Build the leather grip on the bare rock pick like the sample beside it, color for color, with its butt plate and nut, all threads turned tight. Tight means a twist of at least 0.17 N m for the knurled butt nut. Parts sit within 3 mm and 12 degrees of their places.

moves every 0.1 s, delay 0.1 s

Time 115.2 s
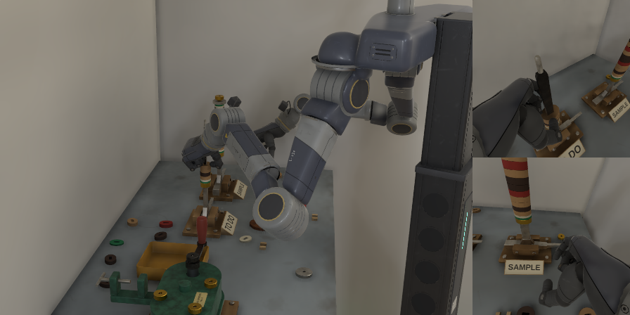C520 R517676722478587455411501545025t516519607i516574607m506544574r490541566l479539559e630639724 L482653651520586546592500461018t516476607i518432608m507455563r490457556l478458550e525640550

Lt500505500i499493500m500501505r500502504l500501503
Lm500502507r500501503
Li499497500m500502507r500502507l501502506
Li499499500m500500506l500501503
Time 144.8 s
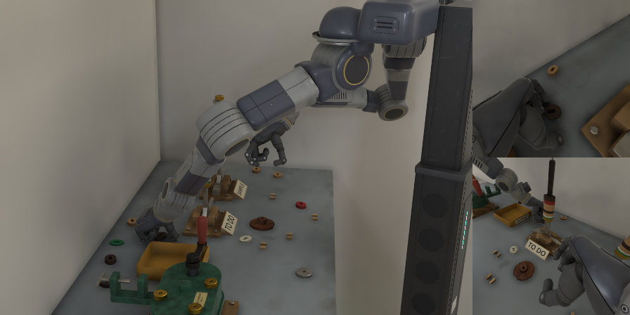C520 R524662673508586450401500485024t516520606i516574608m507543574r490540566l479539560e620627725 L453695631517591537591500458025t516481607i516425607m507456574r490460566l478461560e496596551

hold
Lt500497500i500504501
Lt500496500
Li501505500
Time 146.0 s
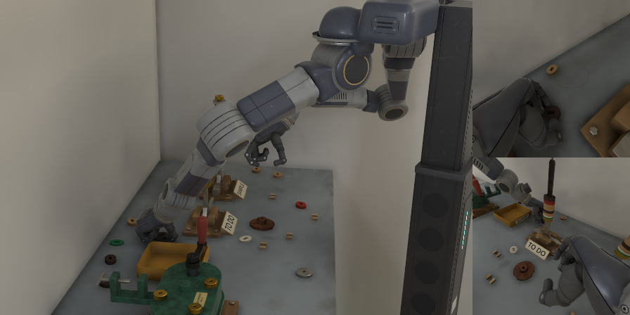C520 R524662673508586450401500485024t516520606i516574608m507543574r490540566l479539560e620627725 L453696631517591537591500458015t517475606i518435607m507456573r490460565l478461559e496596551

Lt500494499i501507498m500500497r500500497l501499497
Lm500500497r500500497l501499497
Lt500495498m500500497r500500497
Lm500500497r500500497l500500498
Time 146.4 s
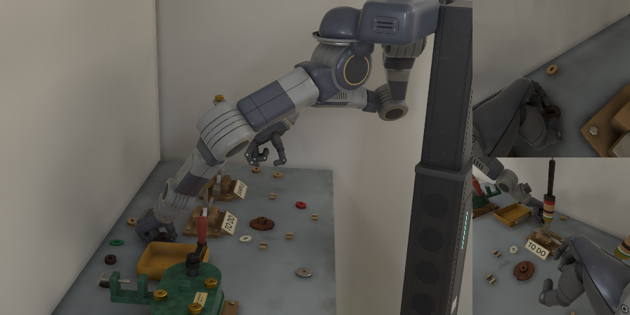C520 R524662673508586450401500484024t516520606i516574608m507543574r490540566l479539560e620627725 L453695631517591537591500458014t517474607i517435608m507456569r490460561l479460555e496596551

hold
L501497500m500500497r500499497l500500498
L501493500
L501486500m500500497l500499498
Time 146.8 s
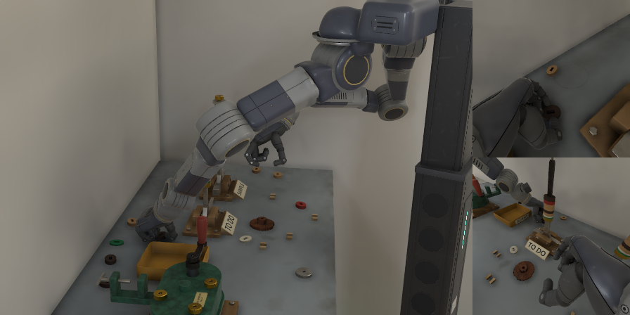C520 R524662673508586450401500485024t516520606i516574608m507543574r490540566l479539560e620627725 L453694631517591537591500458014t517474607i517435608m507456565r490459558l479460552e496595551

L502480500
L506472501500498500500m500499498r499499499l500499499
L510465503500496500500e513496479
L516460506500495500500
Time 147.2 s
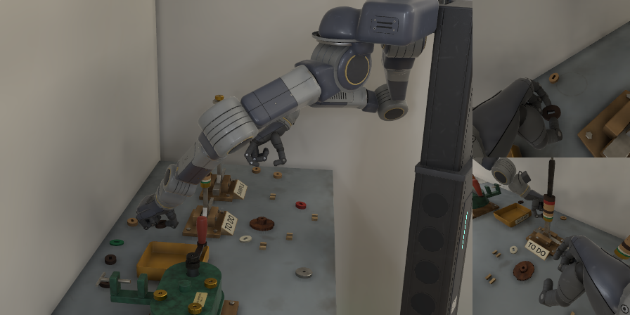C520 R524662673508586450401500484024t516520606i516574608m507543574r490540566l479539560e620627725 L455683631516591538592500461014t517474607i517435608m507455563r490459557l478459551e500592544

L520455507500493500500r500498499l500499500
L523452508500491500500
L523450508500491500500e515505488
L523450508500491500500e507499493
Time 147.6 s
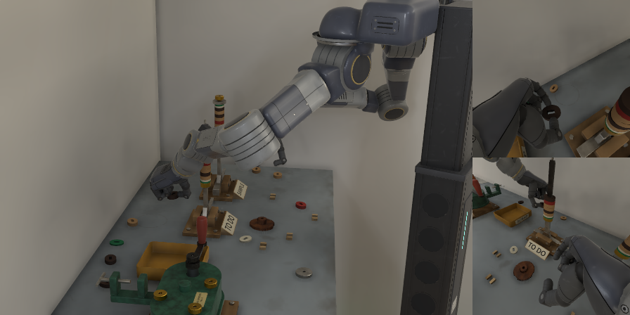C520 R524662673508586450401500484024t516520606i516574608m507543574r490540566l479539560e620627725 L464662635511591539596501472014t517474607i517435608m507455563r490457556l478458551e509596535

R501500500 L524451508500490499500e501497498
L524451509500490499500e494495503
L523450509500490500500e487493509
L523450509500489500500e481490514
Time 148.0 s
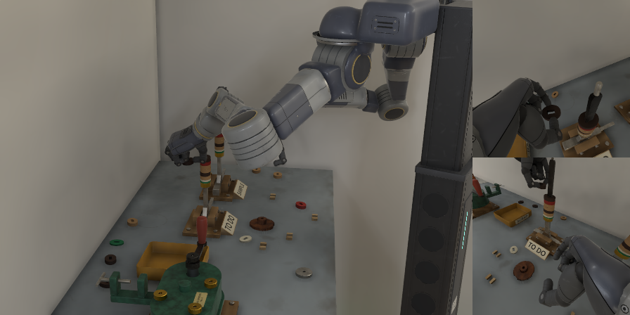C520 R524662673508586450401500485024t516520606i516574608m507543574r490540566l479539560e620628725 L473640638504591541599501488014t517474607i517435608m507455563r490457556l478458551e507594535

L523452509500490499500e476486521
L521456508500492499500e476486522
L518463506500493499500e478485523
L513473504499495500500
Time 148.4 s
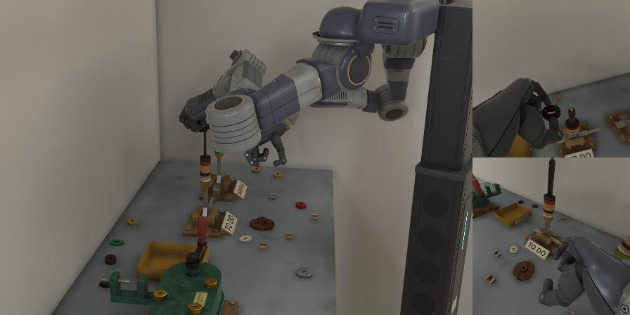C520 R524662673508586450401500484024t516520606i516574608m507543574r490540566l479539560e620627725 L481620641499591541600500502014t517474607i517435608m507455563r490457556l478458551e498588544

L509484503
L505493502
hold
hold
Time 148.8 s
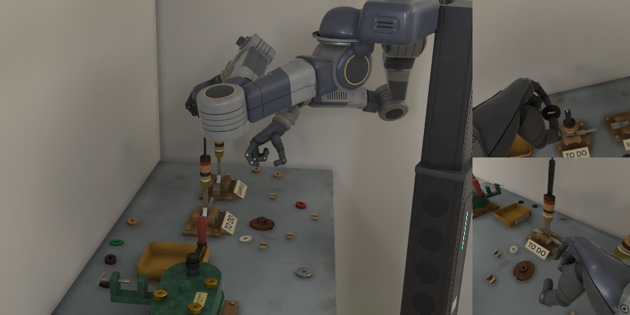C520 R524662673508586450401500484024t516520606i516574608m507543574r490540566l479539560e620627725 L484616642498591541600500504014t517474607i517435608m507455563r490457556l478458551e495586547

hold
hold
L501500502500499500500
L500499506
L498499511501498500500
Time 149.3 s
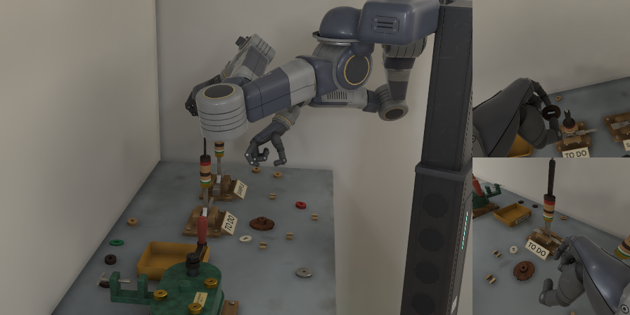C520 R524662673508586450401500485024t516520606i516574608m507543574r490540566l479539560e620627725 L483616643498591541600500505014t517474607i517435608m507455563r490457556l478458551e494585549

L497500514500497500500
L497502515500497500500
L497503513500497500500
L499507508
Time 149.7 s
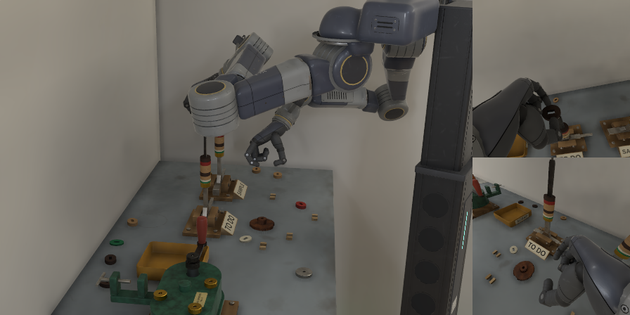C520 R524662673508586450401500485024t516520606i516574608m507543574r490540566l479539560e620627725 L481617650497591541600500509014t517474607i517435608m507455563r490457556l478458551e490586557

L501510503e499502503
L501511501
L501512499
L501513499t499495497
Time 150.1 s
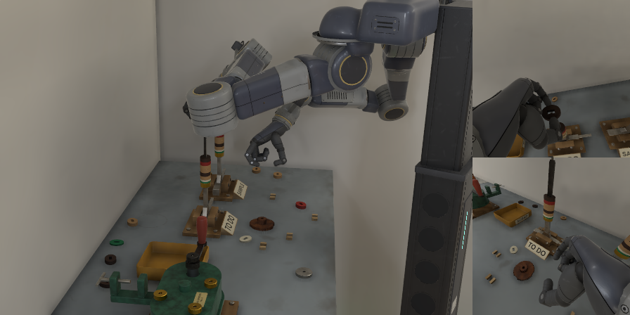C520 R524662673508586450401500485024t516520606i516574608m507543574r490540566l479539560e620627725 L481622651496591541600500510014t517474607i517435608m507455563r490457556l478458551e490588558

L501514500
L501518500
L501523500e504509497
L501529499e505511497
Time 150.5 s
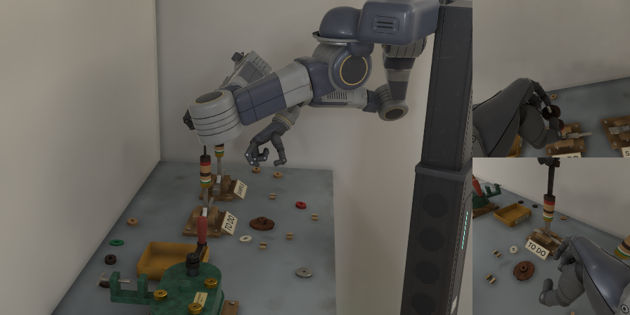C520 R524662673508586450401500484024t516520606i516574608m507543574r490540566l479539560e620627725 L481631651496591541600500510014t517473607i517435608m507455563r490457556l478458551e492592557

L501532499e506514497
L501530500e506514498
L501524500e505510499
L501515499
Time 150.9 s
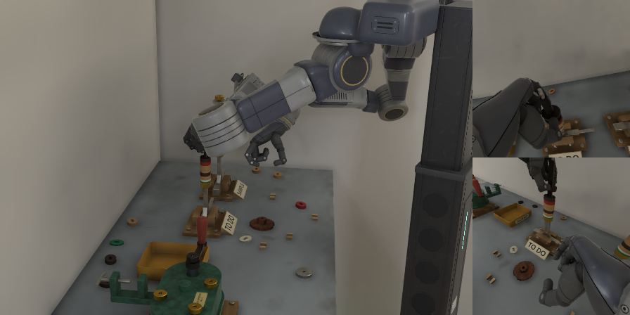C520 R524662673508586450401500485024t516520606i516574608m507543574r490540566l479539560e620628725 L481643651496591541600500509014t517473607i517435608m507455563r490457556l478458551e494597556

L501507499
hold
hold
Lt499497498i501506497
Lt500499499i501502499
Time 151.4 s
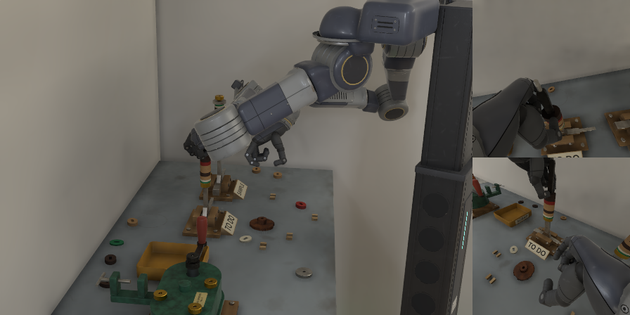C520 R524662673508586450401500484024t516520606i516574608m507543574r490540566l479539560e620627725 L481646651496591541600500510014t517473607i517435608m507455563r490457556l478458551e495598555

Lt500501500i500499500
Lt500503500i500498500
Lt499504501i499497500
Lt499505501i499496500
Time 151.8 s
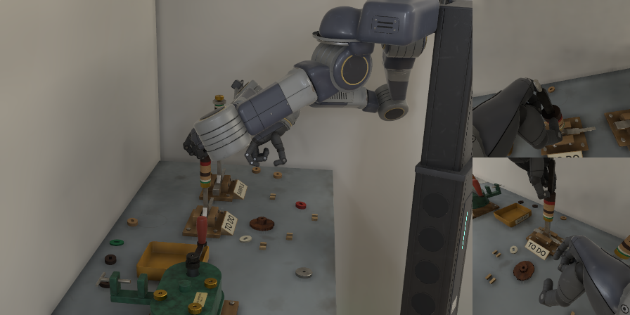C520 R524662673508586450401500485024t516520606i516574608m507543574r490540566l479539560e620627725 L481646651496591541600500510018t517476607i517432608m507455563r490457556l478458551e495598555

Lt499505500i499493500m500501505r500502504l501502502
Lt500503499i499494499m500501506l500501503
Li500497499m500500506r500502507l501502505
Lm500500506r500500504l500501503
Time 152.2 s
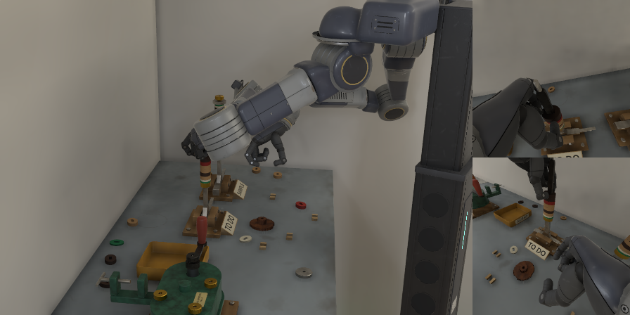C520 R524662673508586450401500485024t516520606i516574608m507543574r490540566l479539560e620627725 L481646651496591541600500510025t516481607i516425608m507456568r490459560l478460554e495598555

Lm500500505r500500504
L502498499m500501504l500500502
L501496497r500500502
L500492493r500500502
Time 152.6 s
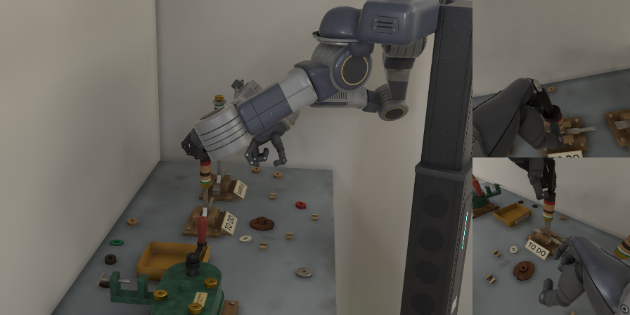C520 R524662673508586450401500485024t516520606i516574608m507543574r490540566l479539560e620627725 L481645650496591541600500510025t516481606i517426608m507457574r490459564l478461557e495598555

L498490489l501500502
L491491483501501500500r500501501e508488478
L483495479e512487471
L474505478502501500500e516491473
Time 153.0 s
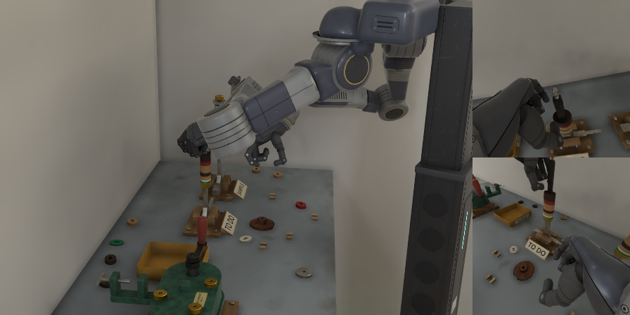C520 R524662673508586450401500484024t516520606i516574608m507543574r490540566l479539560e620627725 L477642643497591541600500509025t516481606i517426608m507457574r490460566l479461559e498594546

L467515481503500500500e516497478
L463523487503497501500e511506490
L463529493503495501500e505513501
R501500500 L464534499503494501500e502520509
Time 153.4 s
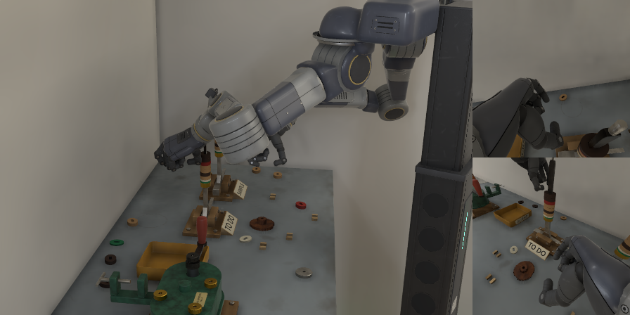C520 R524662673508586450401500485024t516520606i516574608m507543574r490540566l479539560e620627725 L461651638495589545599500512025t516481606i517426608m507457574r490460566l479461559e503595541

L465536503503493501500e499523516
L468538507502494501500e497525522
L471540511502494501500e495525527
L472541513501494501500e494524531
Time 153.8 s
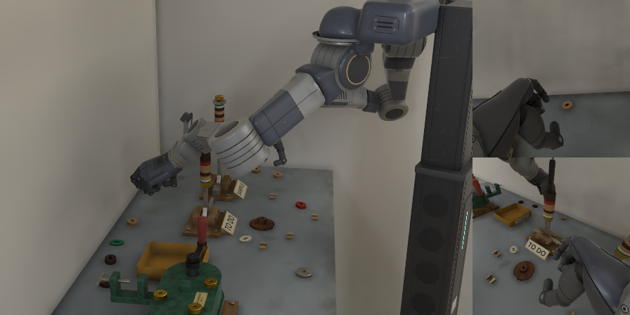C520 R524662673508586450401500485024t516520606i516574608m507543574r490540566l479539560e620627725 L446668641490587548598500521025t516481606i517426608m507457574r490460566l479461559e502605549

L474540515501495500500e494522534
L478537514501495500500e496519533
L481531512501496501500e497515530
L487521508501497501500e498510523
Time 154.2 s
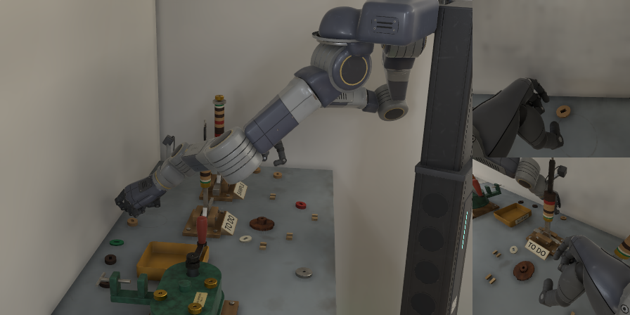C520 R524662673508586450401500485024t516520606i516574608m507543574r490540566l479539560e620627725 L435685646487587548596499527025t516481606i517426608m507457574r490460566l479461559e500613563

L493512505
L498505503
hold
hold
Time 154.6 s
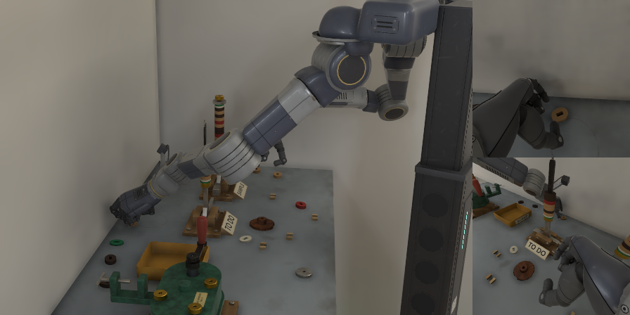C520 R524662673508586450401500484024t516520606i516574608m507543574r490540566l479539560e620627724 L433688648486586548596499528025t516481606i517426608m507457574r490460566l479461559e500615566

hold
L500501502
L500504503
L499508505499499500500
L498510507
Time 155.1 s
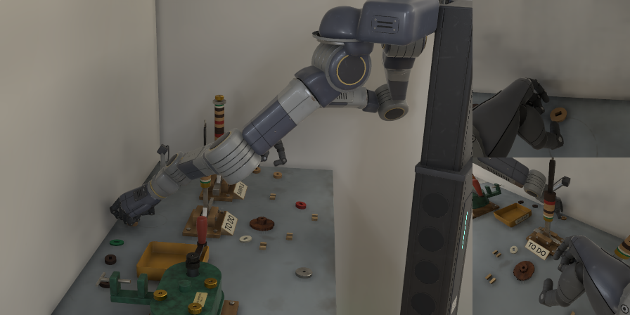C520 R524662673508586450401500485024t516520606i516574608m507543574r490540566l479539560e620627724 L432690649486587548596500529025t516481606i517426608m507457574r490460566l479461559e500616569

L498511507
L499510506500500501500
L500506504
L500503502
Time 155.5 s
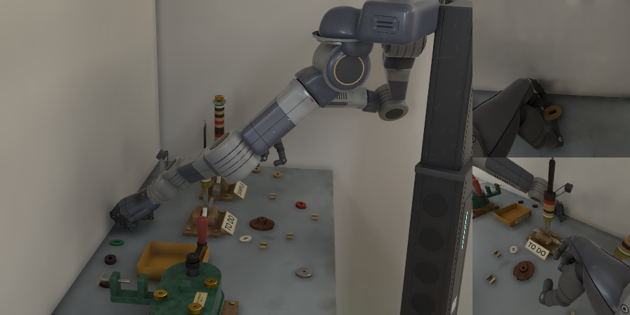C520 R524662673508586450401500485024t516520606i516574608m507543574r490540566l479539560e620627724 L431694651485587547596500529025t516481606i516426608m507457574r490460566l479461559e500617573

hold
hold
hold
Lt500497500i500504500
Lt501496500i501505500
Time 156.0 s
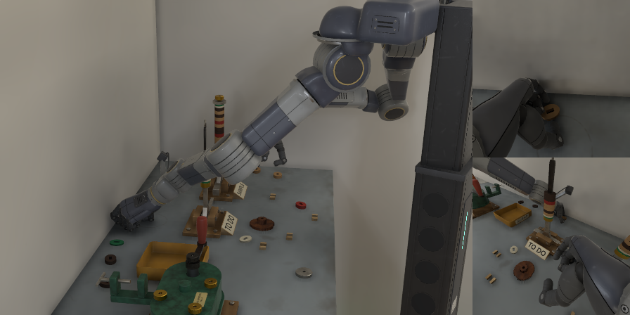C520 R524662673508586450401500484024t516520606i516574608m507543574r490540566l479539560e620627724 L431695652485587547596501530024t516481606i516426608m507457574r490460566l479461559e501618574

Li501505500
Lt500497500i500505500
Lt500497500i500505500
Lt500497500i500505500
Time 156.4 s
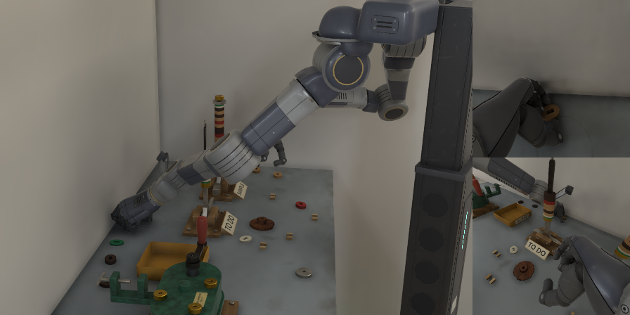C520 R524662673508586450401500485024t516520606i516574608m507543574r490540566l479539560e620627724 L431695652485587547596500529016t517476607i517433608m507457574r490460566l479461559e500618574

Lt501497500i501505500
Lt500501499i500501499
Lt500498498i501502498m500500499r500499498l500500499
L501500500t500495498i501504498m500500497r500500497l500500497
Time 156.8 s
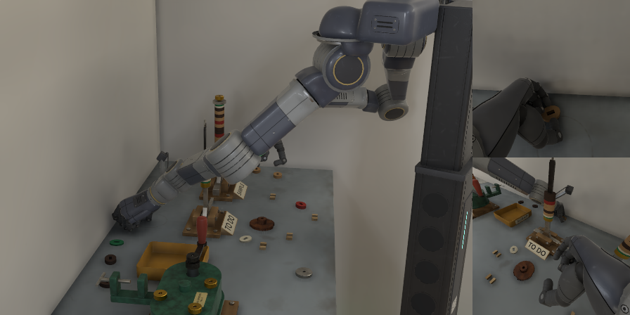C520 R524662673508586450401500485024t516520606i516574608m507543574r490540566l479539560e620627724 L431695652485587547596500529014t517475606i518436608m507457574r490460566l479461559e500618574

Li501505498r500500497
Lt500494499i501507498m500500497r500500497l501500497
Lt500495498m500500497r500500497
Lt500497498i501506498m500500497r500500497l501499498
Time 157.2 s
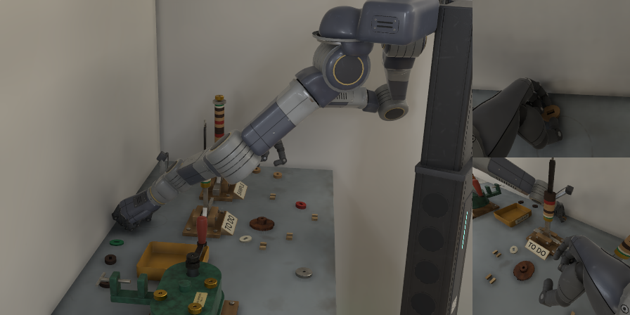C520 R524662673508586450401500484024t516520606i516574608m507543574r490540566l479539560e620627724 L431695652485587547596500529013t517473607i518435608m507457570r490460562l479460556e500618574

Lm500500497r500500497l500500498
Lt499499499i500504499m500500497l500500498
L501497500r500499498l500499499
L501493499i500504498m500499499r500498499
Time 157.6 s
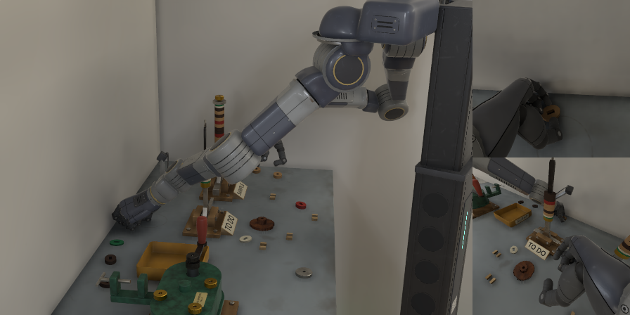C520 R524662673508586450401500485024t516520606i516574608m507543574r490540566l479539560e620627724 L431695652485587547596500529013t517474607i518435608m507457566r490460559l479460553e500618574

L501487499t500499499e495493495
L503481499e494491492
L508476495e498492485
L514473491e502493478
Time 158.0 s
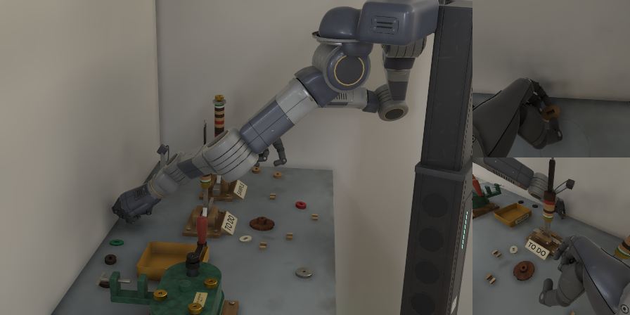C520 R524662673508586450401500485024t516520606i516574608m507543574r490540566l479539560e620627724 L433687651485587547596500529014t517474607i517435608m507456566r490458558l479459553e499615569

L522469488e504493473
L527464488500502500500t500497498i501505498e505490470
L528459491500505500500m500500499e504485471
L527455494500506500500t500496498i501506498m500500498r499499499l500500499e501480474
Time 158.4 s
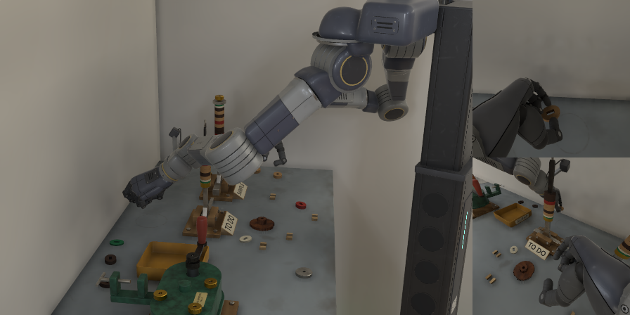C520 R524662673508586450401500485024t516520606i516574608m507543574r490540566l479539560e620627725 L443672646486587548596501526013t518473607i518435608m507456566r490458558l479459553e501610556

L527453496500507499500i501507497r499499498e499477477
L527452497500508499500t499495498i501508497m500499498l500499498e497474479
L528452497500509500500e498473480
L529453498501510500500r500499499e499472481
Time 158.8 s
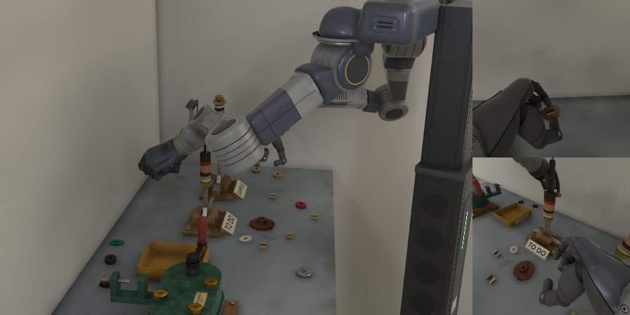C520 R524662673508586450401500484024t516520606i516574608m507543574r490540566l479539560e620627725 L455651645492587549599500515014t517473607i517435608m507455563r490457557l478458551e501600546

L531454498501511500500e501471481
L533455498500512500500e501469484
L534456498500512499500e502468485
L534457498500512499500e503468487
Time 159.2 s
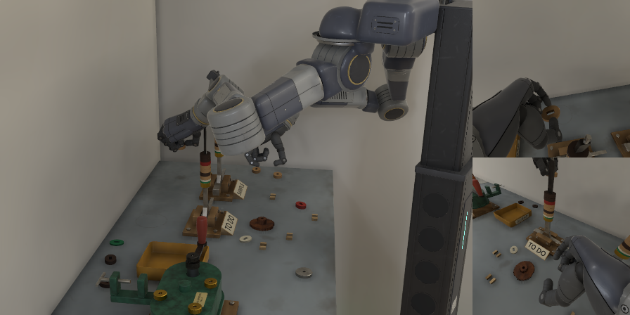C520 R524662673508586450401500484024t516520606i516574608m507543574r490540566l479539560e620627725 L467634644499587550600500501014t517473607i517435608m507455563r490457556l478458551e502590540

L531461499500511500500e504472488
L527467499500509500500e504477491
L519477499500506500500e503483493
L511486499500504500500e502489497
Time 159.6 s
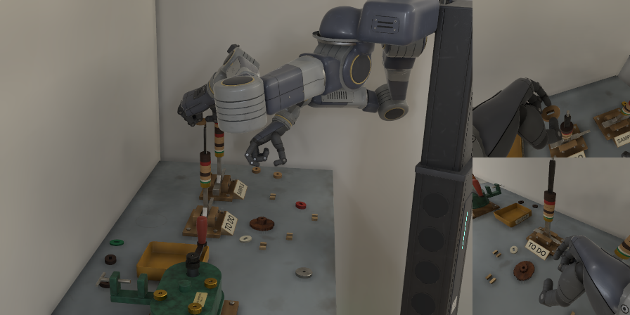C520 R524662673508586450401500484024t516520606i516574608m507543574r490540566l479539560e620627724 L480618643507587549599500486014t517473607i517435608m507455563r490457556l478458551e503578535

L505493500t500496498i501507497e501495497
Lt500498498i501505498
Lt500499498i501504498m500501501r500501501l500501501
Lm500501502r500501502l500501502
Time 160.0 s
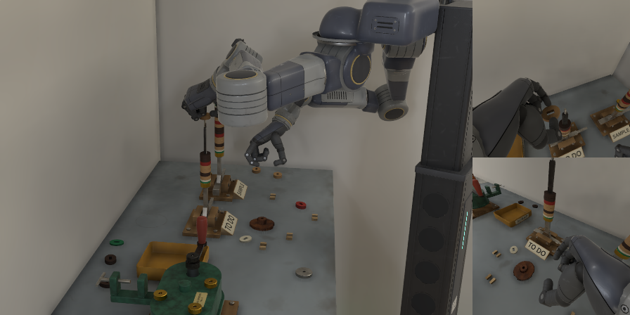C520 R524662673508586450401500484024t516520606i516574608m507543574r490540566l479539560e620627725 L482616642508587549599500484014t517473607i518435608m507455563r490457556l478458551e504575534

Lm500501503r500501502
L501499503l501501502
L501499506500501500500
L501499510
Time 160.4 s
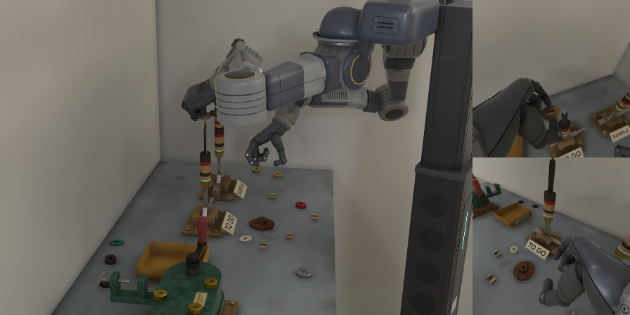C520 R524662673508586450401500485024t516520606i516574608m507543574r490540566l479539560e620627725 L482616644508587549599500483014t517474606i518435608m507456566r490458558l478460554e503575535

L500500514
L500501515501501500500
L500502514
L501505509
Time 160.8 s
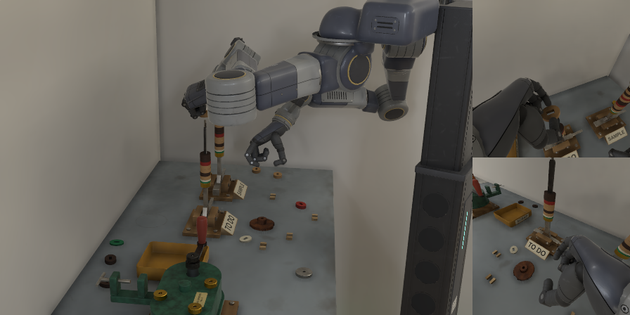C520 R524662673508586450401500485024t516520606i516574608m507543574r490540566l479539560e620627725 L481616649509586550598500482014t517474606i518435608m507456566r490458559l479460554e499576539

L501509504500500500500e496502506
L501511501e499504502
L501511500
L502512499
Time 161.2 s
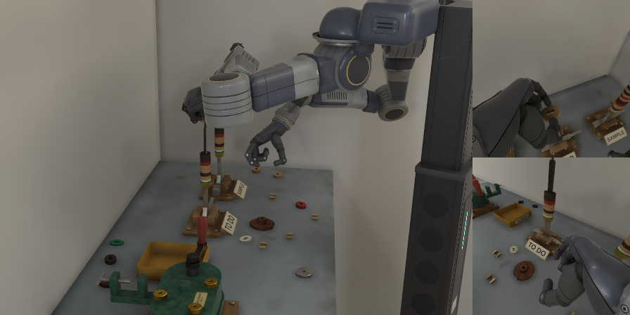C520 R524662673508586450401500485024t516520606i516574608m507543574r490540566l479539560e620628725 L481621651509586550598500482014t517474606i518435608m507456566r490458559l479460554e497579542

L501513499
L501516500
L501520500
L501526500e503515502
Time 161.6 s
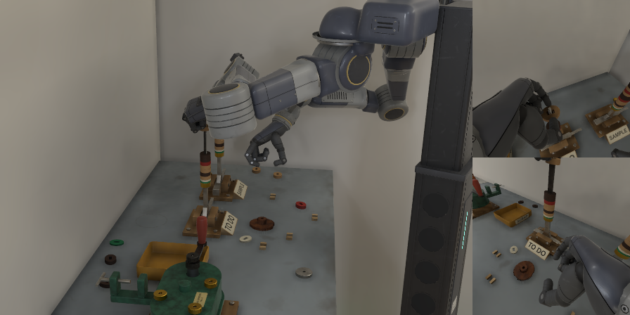C520 R524662673508586450401500485024t516520606i516574608m507543574r490540566l479539560e620628725 L481629651509586550598500482014t517474606i518435608m507456566r490458559l479460554e499585542

L501530500
L501528500
L501522500
L501513500
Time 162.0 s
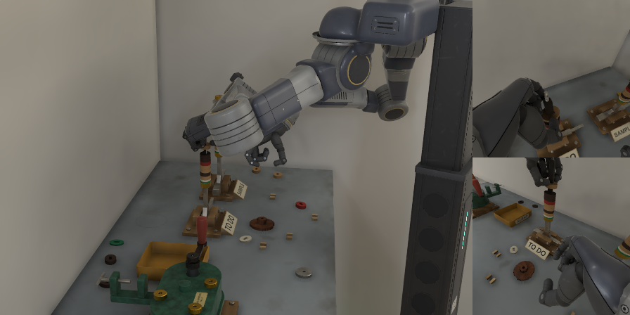C520 R524662673508586450401500484024t516520606i516574608m507543574r490540566l479539560e620627725 L481641651509586550598500482014t517474606i518435608m507456566r490458559l479460554e501593542

L501507500
hold
hold
Lt499498499i501505498r500500501
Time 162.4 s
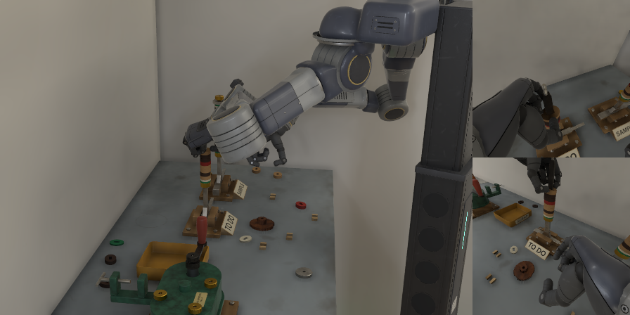C520 R524662673508586450401500485024t516520606i516574608m507543574r490540566l479539560e620627725 L481643651509586550598500482014t518474606i518435608m507456566r490458559l479460554e502594542

Lr500499500l500499500
Li500504498r500500499
Lt500499500i500501500r500500499l500500499
Lt500501500i500499500l500501500
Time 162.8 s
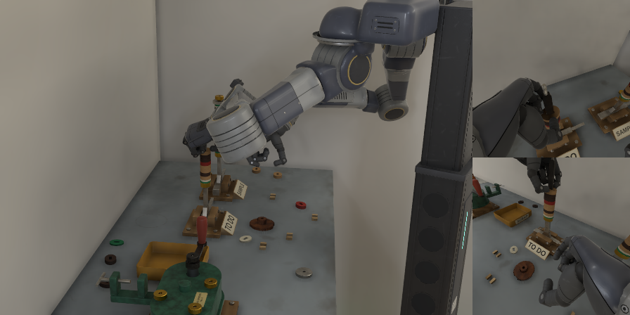C520 R524662673508586450401500485024t516520606i516574608m507543574r490540566l479539560e620627725 L481643651509586550598500482014t518474607i518435608m507456566r490458558l478459553e502594542

Lt500503500i500498500
Lt500504500i500496500
Lt499505500i499495500
Lt499504500i499493500m500500504r500502503l501501502
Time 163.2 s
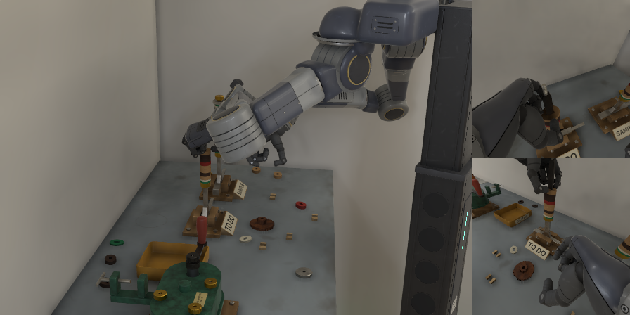C520 R524662673508586450401500485024t516520606i516574608m507543574r490540566l479539560e620627725 L481643651509586550598500482020t517478607i517431608m507456566r490458558l478460553e502594542

Lm500500506r500501505l501501504
Lm500500506
Lr500499503l500500503
L501499499m500500502r500500502
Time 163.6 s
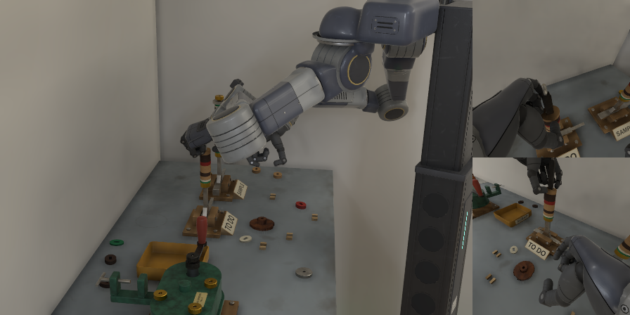C520 R524662673508586450401500485024t516520606i516574608m507543574r490540566l479539560e620627725 L481643651509586550598500482025t517480607i517426608m507456573r490459563l479461558e502594542

R503500502500499500500 L501498498r500500502l500500502
R506502505500497500500 L501496497
R511507509500494500500 L500492494r500501501
R517512512500491500500 L499489490500499500500r500501501e502487492
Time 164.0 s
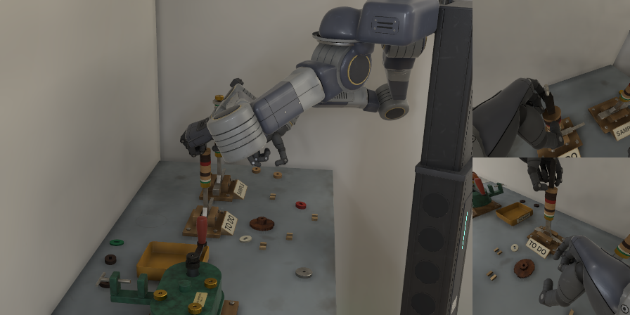C520 R526663675510586451402500480024t516520606i516574608m507543574r490540566l479539560e622627725 L481641650509586550598500482025t517480606i517426608m507456574r490459565l478461559e502593541

R524519514500490500500 L497488482500497500500e507484486
R528526514501489500500 L495489475500495500500
R531531513501489500500 L490492466500494500500m500500501
R531534511500490500500 L486497460499493500500e526485473
